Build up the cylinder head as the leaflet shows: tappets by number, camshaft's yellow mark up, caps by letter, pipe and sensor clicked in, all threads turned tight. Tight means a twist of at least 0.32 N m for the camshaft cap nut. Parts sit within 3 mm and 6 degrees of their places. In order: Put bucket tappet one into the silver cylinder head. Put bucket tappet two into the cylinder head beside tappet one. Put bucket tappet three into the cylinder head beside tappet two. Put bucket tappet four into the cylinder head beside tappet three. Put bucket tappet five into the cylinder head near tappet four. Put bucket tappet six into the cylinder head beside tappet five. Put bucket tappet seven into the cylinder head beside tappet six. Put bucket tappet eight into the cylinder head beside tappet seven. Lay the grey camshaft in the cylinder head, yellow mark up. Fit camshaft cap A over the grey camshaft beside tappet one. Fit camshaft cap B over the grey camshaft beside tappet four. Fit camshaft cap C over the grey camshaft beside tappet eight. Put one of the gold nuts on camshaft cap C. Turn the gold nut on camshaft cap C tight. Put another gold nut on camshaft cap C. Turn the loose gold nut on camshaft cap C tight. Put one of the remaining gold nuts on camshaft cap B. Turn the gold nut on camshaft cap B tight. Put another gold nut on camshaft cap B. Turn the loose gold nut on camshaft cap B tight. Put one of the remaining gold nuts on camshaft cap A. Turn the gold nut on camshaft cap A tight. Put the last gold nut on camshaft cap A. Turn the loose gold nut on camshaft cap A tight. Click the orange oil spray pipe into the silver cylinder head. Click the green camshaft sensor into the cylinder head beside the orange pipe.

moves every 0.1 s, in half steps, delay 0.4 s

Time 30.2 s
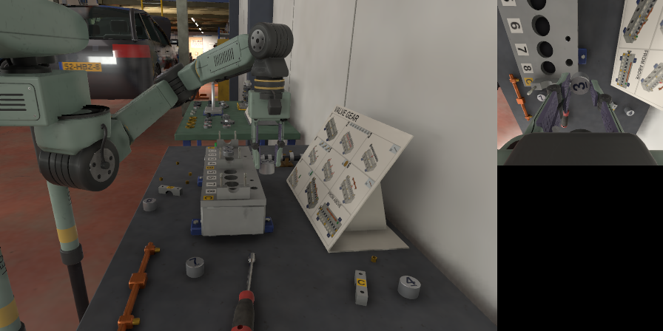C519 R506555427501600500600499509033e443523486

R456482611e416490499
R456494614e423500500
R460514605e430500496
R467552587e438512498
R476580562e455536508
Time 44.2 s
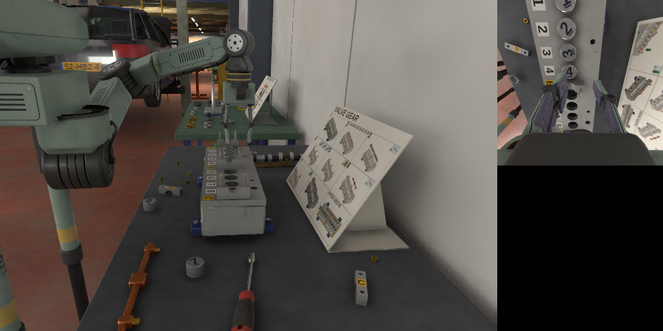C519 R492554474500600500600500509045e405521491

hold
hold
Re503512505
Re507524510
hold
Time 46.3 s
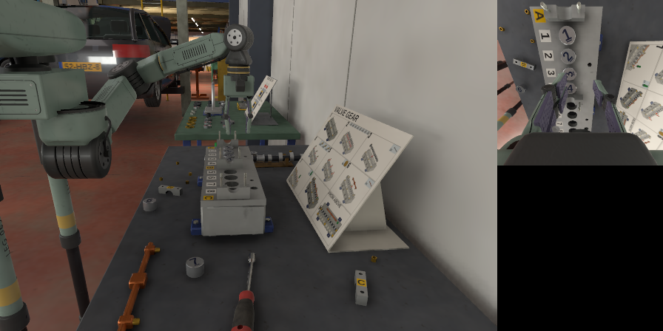C519 R488552489500600500600500509045e405521507

B481542500
B481542500
B481542500
B480544500
B480544500
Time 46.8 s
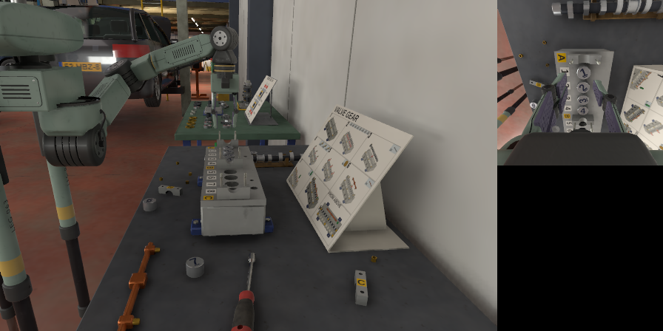C519 R477552509500600500600500509045e394521527

B481542500
B482540500
B483538500
B484536500
B485534500
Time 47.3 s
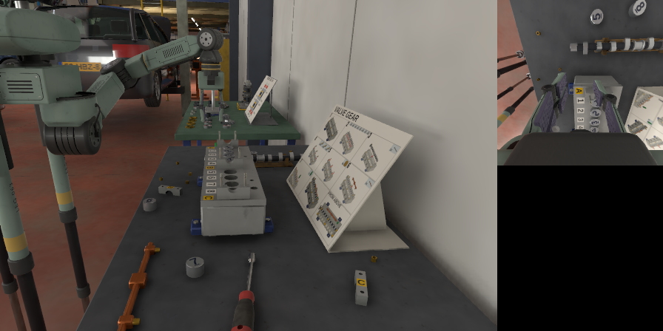C519 R464552532500600500600500509045e381521550

B486531500
B487528500
B489525500
B490522500
B492517500
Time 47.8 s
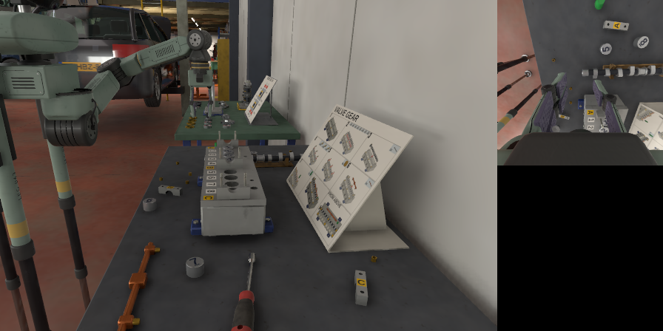C519 R453552552500600500600500509045e370521570

B494513500
B496510500
B498506500
hold
hold
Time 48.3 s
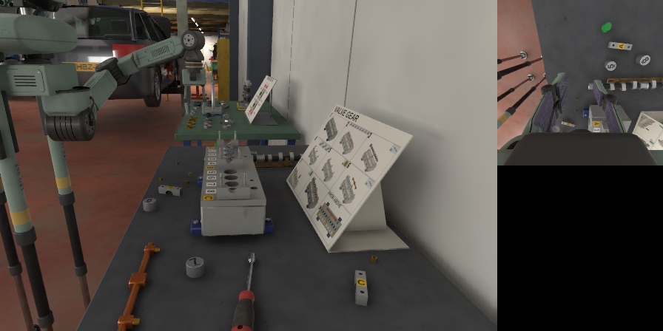C519 R446552565500600500600500509045e363521583

R523512497
R547528496500500500503
R571542492
R587552489500500500505
R591566488
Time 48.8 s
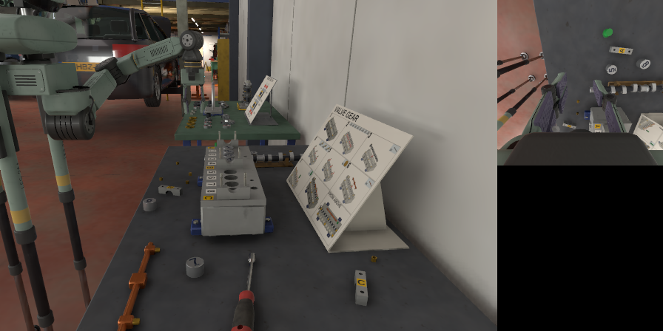C519 R445552567500600500600500509045e361521585

R583578490
R563588492
R542592494
R523576497
R509556500501500497500
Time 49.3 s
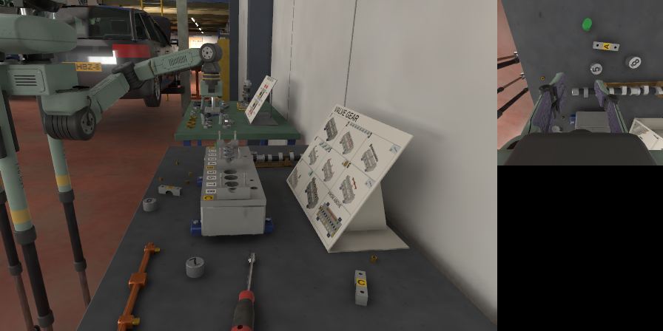C519 R464565565499600500600501508051e379526585

R503532501
hold
hold
hold
hold
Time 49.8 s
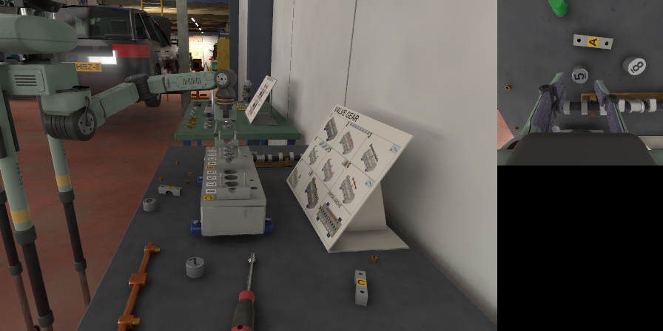C519 R475586564499600500600501509051e388536585

R500516500
R498532501
R498538501
R500532500
R500520500
R500506500
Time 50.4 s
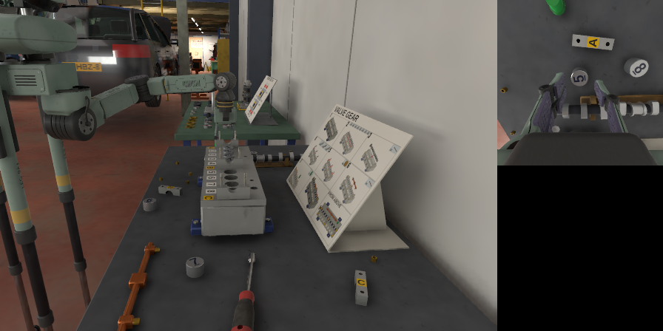C519 R475588564500600500600500509051e387537585

hold
R500498500500500500476
hold
hold
hold
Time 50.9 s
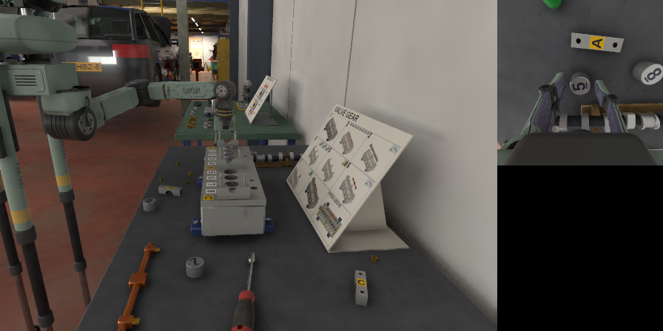C519 R474595564500600500600500509051e387540586

hold
hold
hold
hold
R500500500500500500504
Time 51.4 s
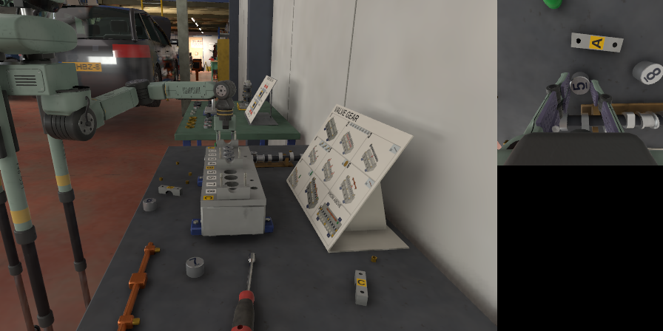C519 R474595564500600500600500509034e387540586

hold
hold
hold
hold
R500474500
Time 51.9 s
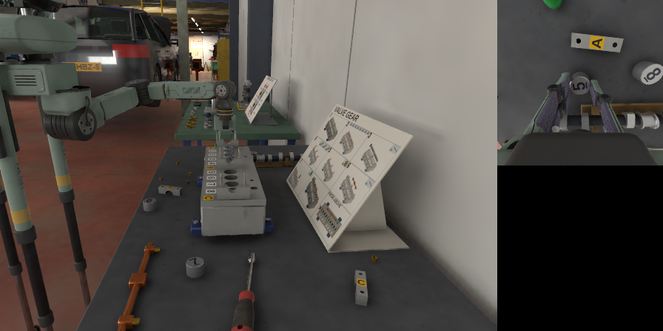C519 R474595564500600500600500509033e387540586

R502444499
R500412496
R500394491
R502388478
R505390459
R508406437
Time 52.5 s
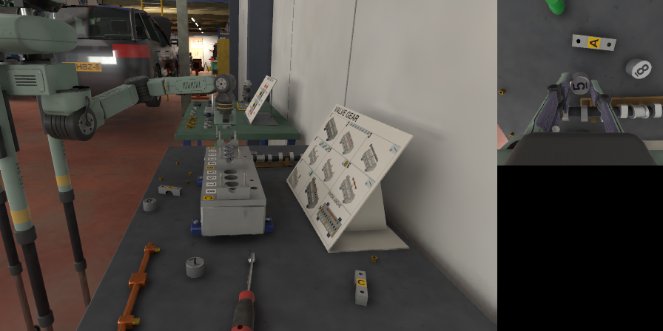C519 R475587564500600500600500509033e387537585

R508416417
R509438401
R510460393
R512476385
R513484383
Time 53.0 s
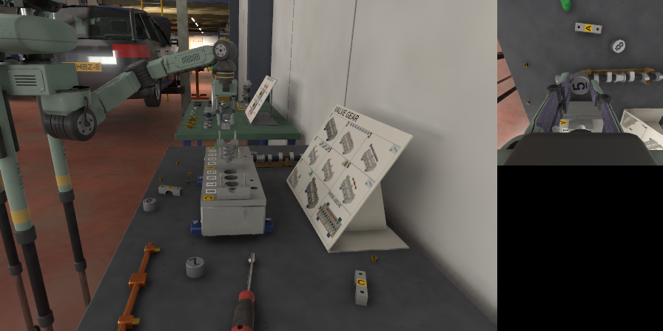C519 R476558553500600500600500509033e392522579

R511488383
R512490381
R512492381
R511490383e558496443
R511490383e563508440
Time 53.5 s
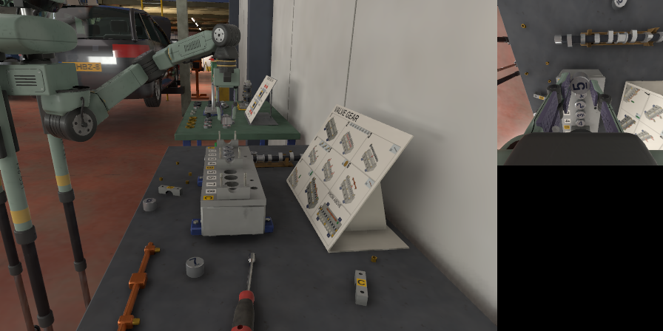C519 R479549522500600501600500509033e404514569

R510490382
R512490381
R511492383
R511508388
R511528395
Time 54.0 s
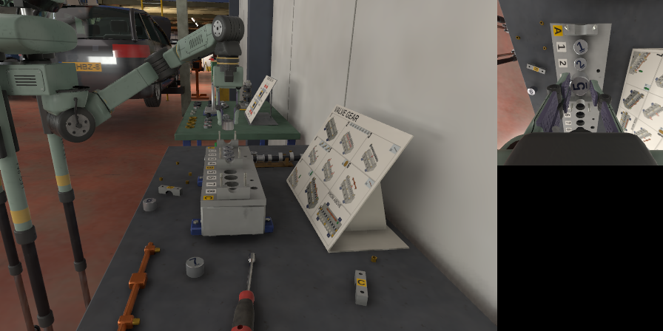C519 R482546489499600500600501509033e420511553

R507564431
R504590469
R503584492
R500562500
R498530501
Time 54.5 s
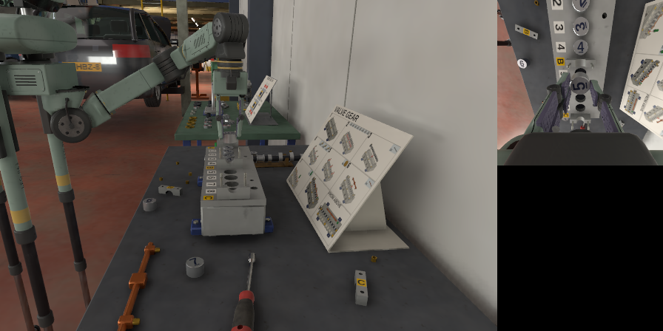C519 R485550458499600501600501509033e433510530

R499510503
R501500502
hold
hold
hold
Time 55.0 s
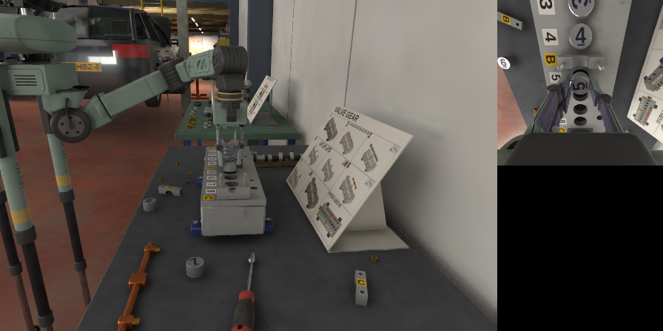C519 R485566456500600500600500509033e437518531

R500508500
R501516502
R501522502
R501520502
R500514500
hold
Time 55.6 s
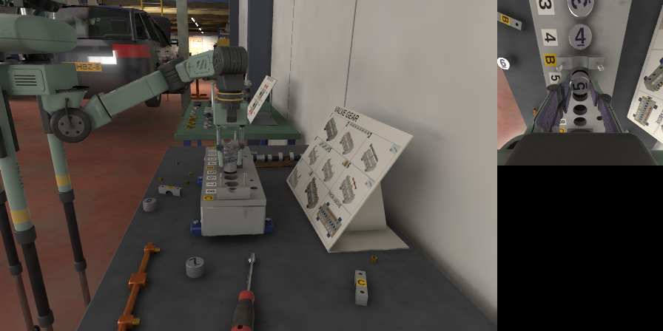C519 R485567456500600500600500509033e437518531

hold
hold
R500500500500500500512
hold
hold
